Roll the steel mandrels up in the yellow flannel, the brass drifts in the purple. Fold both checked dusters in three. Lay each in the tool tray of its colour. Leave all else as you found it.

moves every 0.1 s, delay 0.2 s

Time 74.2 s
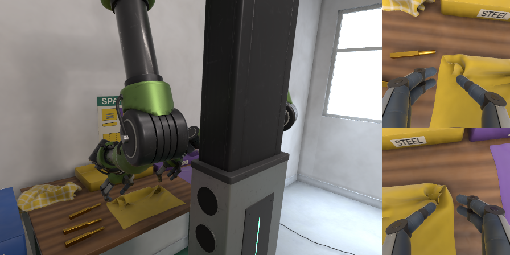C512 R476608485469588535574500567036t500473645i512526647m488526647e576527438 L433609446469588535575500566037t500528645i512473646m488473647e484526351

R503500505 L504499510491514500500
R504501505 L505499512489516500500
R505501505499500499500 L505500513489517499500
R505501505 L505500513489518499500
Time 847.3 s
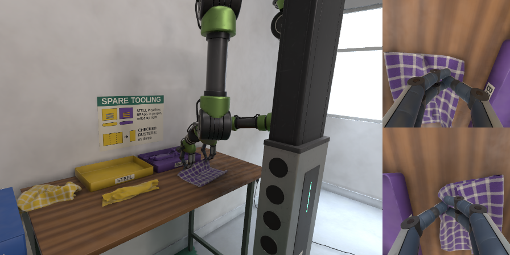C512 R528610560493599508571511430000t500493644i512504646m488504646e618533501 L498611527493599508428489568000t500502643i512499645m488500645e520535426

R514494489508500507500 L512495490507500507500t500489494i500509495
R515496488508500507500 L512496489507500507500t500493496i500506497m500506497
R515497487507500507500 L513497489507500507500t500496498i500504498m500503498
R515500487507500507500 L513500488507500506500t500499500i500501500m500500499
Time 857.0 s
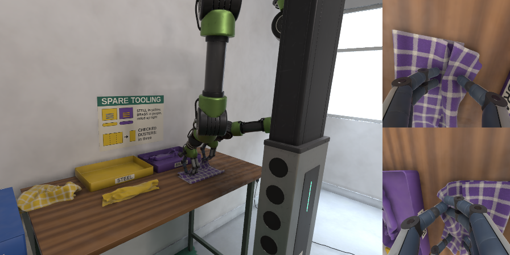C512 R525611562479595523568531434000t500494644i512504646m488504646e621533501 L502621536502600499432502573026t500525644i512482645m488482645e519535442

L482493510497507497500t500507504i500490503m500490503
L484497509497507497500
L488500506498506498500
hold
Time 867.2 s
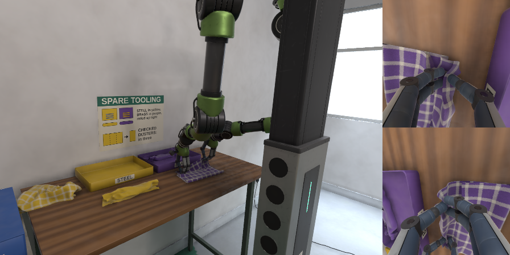C512 R525611562479595523568531434000t500494644i512504646m488504646e621533501 L492622540503600497439504579003t500510646i512489647m488491647e517535448

Lt500498499i500507499m500507499
Lt500497499i500504499m500506499
Lt500487494i500511495m500511495
Lt500477488i500518491m500517491
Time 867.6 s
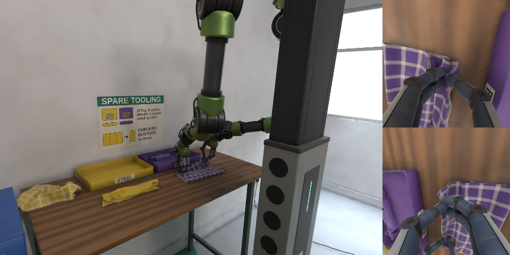C512 R525611562479595523568531434000t500494644i512504646m488504646e621533501 L492622540503600497439504579001t500510647i512491648m488494648e517535448

Lt500471483i500523488m500522488
Lm500521488
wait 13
L501497499501500501500
L501493498
L501489498502500501500
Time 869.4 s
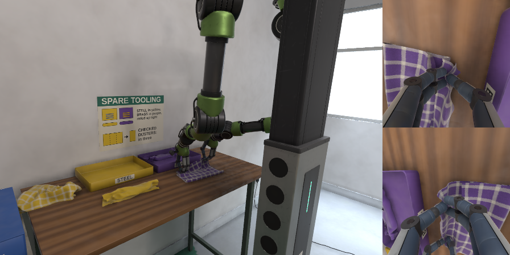C512 R525611562479595523568531434000t500494644i512504646m488504646e621533501 L492622540503600497439504579000t500509646i512492647m488495647e517535448

L501487498502500502500
L502487498
L502488498
L501490499501500501500
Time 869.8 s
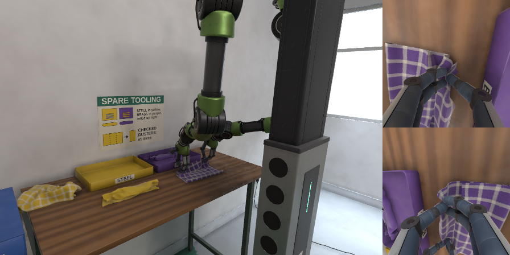C512 R525611562479595523568531434000t500494644i512504646m488504646e621533501 L492619539501600499439501579000t500509646i512492647m488495647e518535445

hold
hold
hold
hold
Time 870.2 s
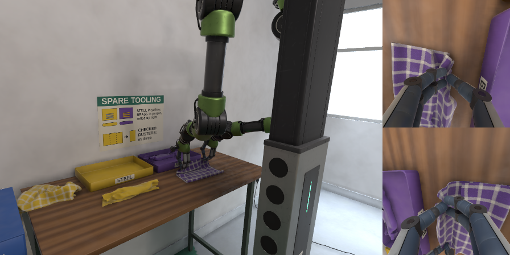C512 R525611562479595523568531434000t500494644i512504646m488504646e621533501 L492616539500600500439500579000t500509646i512492647m488495647e518535444

hold
R499492499498500500500 L500492497502499500500
R497483500496501501500 L500483494504497501500
R495471501495502502500 L498469491507495502500
R493462501494502503500 L497459489510494503500
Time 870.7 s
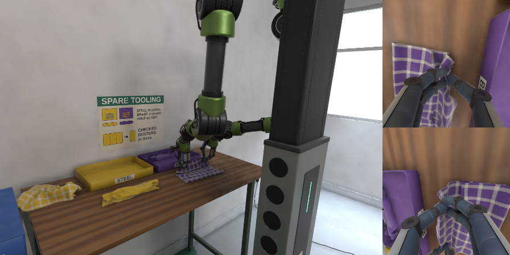C512 R525609562479595521568530433000t500494644i512504646m488504646e621533501 L492614539500600502438499578000t500509646i512492647m488495647e518535442

R493455502496501503500 L496452490511495503500
R493452502497501504500 L496449491512497504500
R493451502498500504500 L495448493512498504500
R494452502499500505500 L494448495512499504500
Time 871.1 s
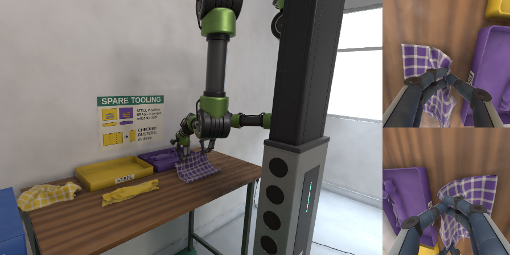C512 R522596563476596517566529431000t500494644i512504646m488504646e621533499 L491600536497599513434488574000t500509646i512492647m488495647e520535432

R495452502499500505500 L493447496511499504500
R495452502500500505500 L493447497511499505500
R495452503500500506500 L493448499511499505500
R494452504501500506500 L494448500512499506500
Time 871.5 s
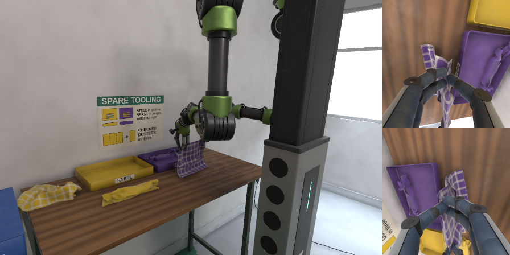C512 R520581564471594516564531430000t500494644i512504646m488504646e622532498 L489584535492596525434476571000t500509646i512493647m488495647e522534424

R494452505502501507500 L494449502512500507500
R494452506504501508500 L495449503512500508500
R494452506508500510500 L494449505512500509500
R494454507511500510500 L493450506512500510500
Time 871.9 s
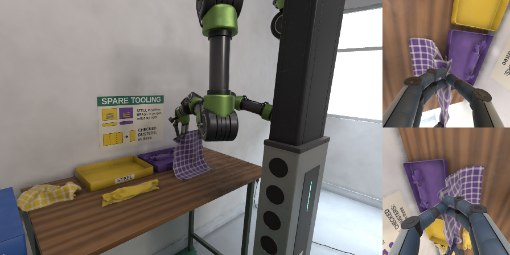C512 R518566566464592518561538431000t500494644i512504646m488504646e621532498 L486567536486592537435463567000t500509646i512493647m488495647e523534420

R495458506512500510500 L493453507511500511500
R495463506511500509500 L494459507510500510500
R496470505509500508500 L495468506507500508500
R497478503507500506500 L497477504506500506500
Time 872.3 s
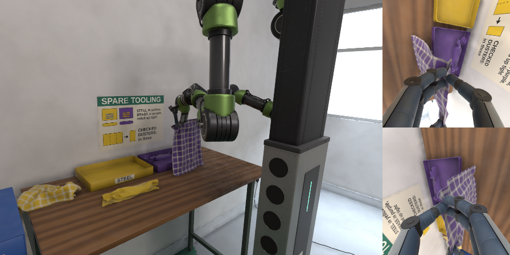C512 R516552568455585528557552436000t500494644i512504646m488504646e623532498 L484552539476584548440448561000t500509646i512493647m488495647e522533418

R499487502505500504500 L498487502
L499493501
L500497500501500501500
hold
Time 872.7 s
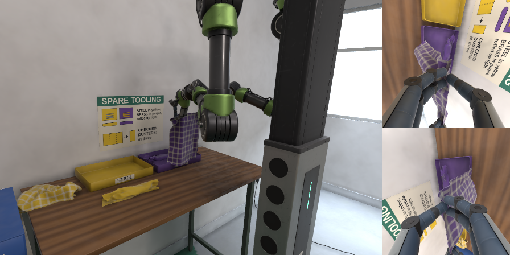C512 R515546569451580534554559440000t500494644i512504646m488504646e624532497 L483546540472580553443442558000t500509646i512493647m488495647e522533418

hold
Li500522489
hold
hold
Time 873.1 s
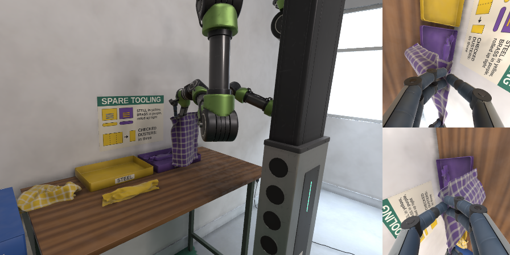C512 R515546570451580534554559440000t500494644i512504646m488504646e624532497 L483546540472580553443442558000t500507645i512494647m488496647e522533418

hold
hold
hold
hold
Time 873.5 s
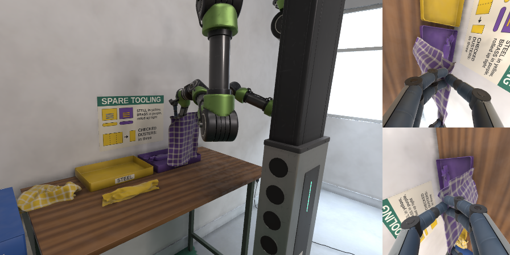C512 R515546570451580534554559440000t500494644i512504646m488504646e624532497 L483546540472580553443442558000t500507645i512494647m488496647e522533418

hold
hold
hold
hold
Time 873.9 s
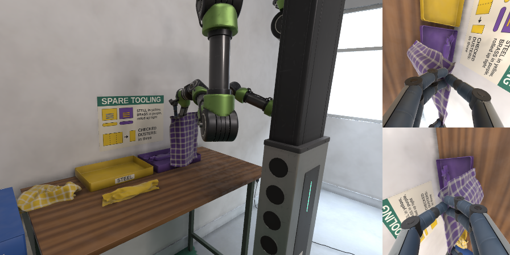C512 R515546570451580534554559440000t500494644i512504646m488504646e624532497 L483546540472580553443442558000t500507645i512494647m488496647e522533418

hold
hold
hold
hold
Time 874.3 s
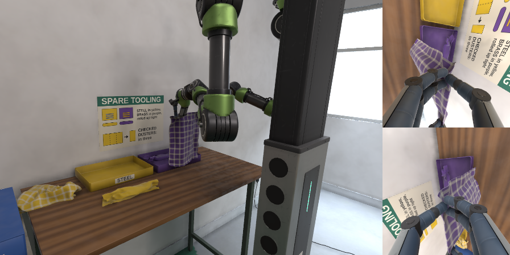C512 R515546570451580534554559440000t500494644i512504646m488504646e624532497 L483546540472580553443442558000t500507645i512494647m488496647e522533418

hold
hold
hold
hold
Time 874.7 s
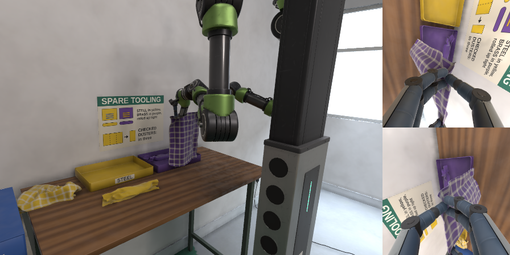C512 R515546570451580534554559440000t500494644i512504646m488504646e624532497 L483546540472580553443442558000t500507645i512494647m488496647e522533418

hold
hold
hold
hold
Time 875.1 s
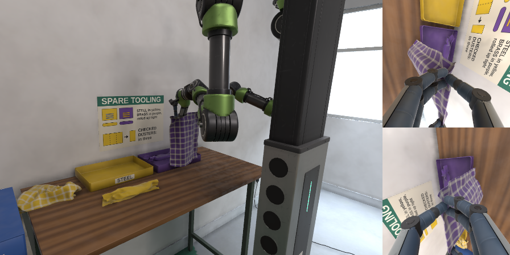C512 R515546570451580534554559440000t500494644i512504646m488504646e624532497 L483546540472580553443442558000t500507645i512494647m488496647e522533418

hold
hold
hold
hold
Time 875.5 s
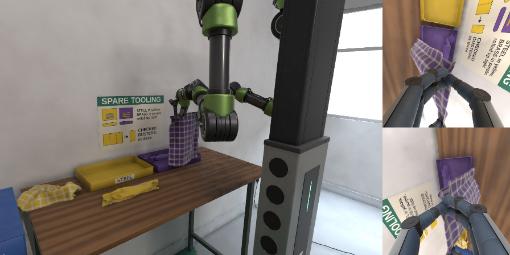C512 R515546570451580534554559440000t500494644i512504646m488504646e624532497 L483546540472580553443442558000t500507645i512494647m488496647e522533418

hold
hold
hold
hold
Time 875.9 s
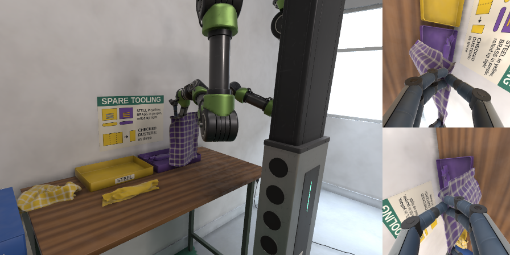C512 R515546570451580534554559440000t500494644i512504646m488504646e624532497 L483546540472580553443442558000t500507645i512494647m488496647e522533418

hold
hold
hold
hold
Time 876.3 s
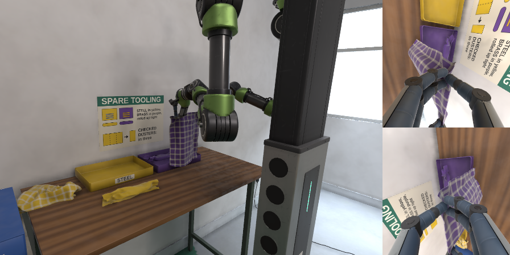C512 R515546570451580534554559440000t500494644i512504646m488504646e624532497 L483546540472580553443442558000t500507645i512494647m488496647e522533418

hold
hold
hold
hold
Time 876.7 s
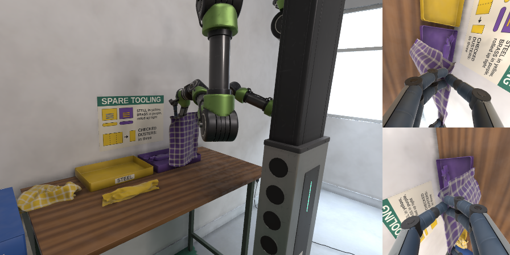C512 R515546570451580534554559440000t500494644i512504646m488504646e624532497 L483546540472580553443442558000t500507645i512494647m488496647e522533418

hold
hold
hold
hold
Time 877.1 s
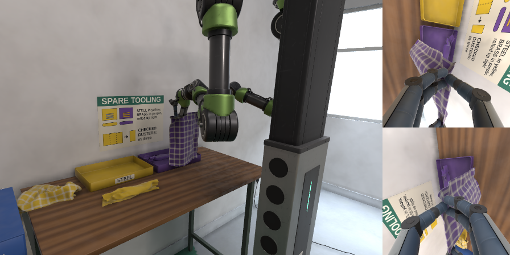C512 R515546570451580534554559440000t500494644i512504646m488504646e624532497 L483546540472580553443442558000t500507645i512494647m488496647e522533418

hold
hold
hold
hold
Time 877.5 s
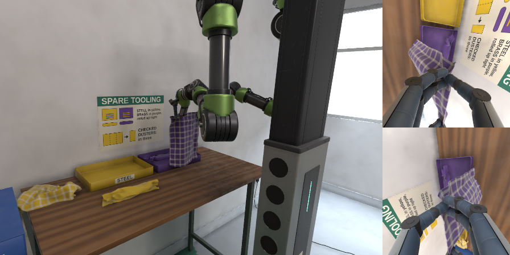C512 R515546570451580534554559440000t500494644i512504646m488504646e624532497 L483546540472580553443442558000t500507645i512494647m488496647e522533418

hold
R498501501499502500500 L498503500500499500500
R496502503498504501500 L496507501499499500500
R493504506497506501500 L492512504499498500500
R490505509496507501500 L489515507499498499500
R487505512497506500500 L487516509499498499500
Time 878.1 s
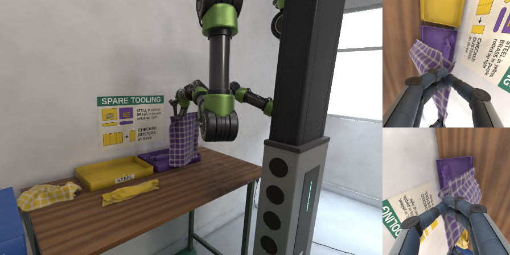C512 R514547570451580534552558438000t500494644i512504646m488504646e623532498 L482547541471580552443442558000t500507645i512494647m488496647e522534419

R486505514497504499500 L486515511498499499500
R485505516 L485513513498499499500
R485504517498500498500 L484511515498500499500
R485505518498500498500 L484510516498500498500
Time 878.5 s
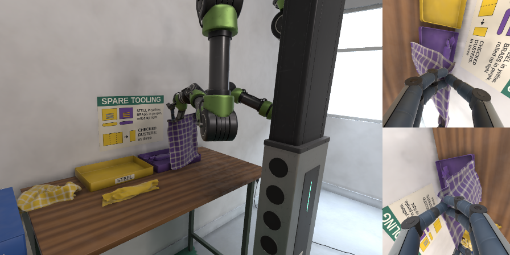C512 R510548574453581534548556433000t500494644i512504646m488504646e616534502 L478552544471581550441443558000t500507645i512494647m488496647e522534424

R484505518498500498500 L484508517
R485506518498500498500 L484509517498500498500
R485507517498500498500 L484509516498500498500
R486508517498500498500 L484510516498500498500
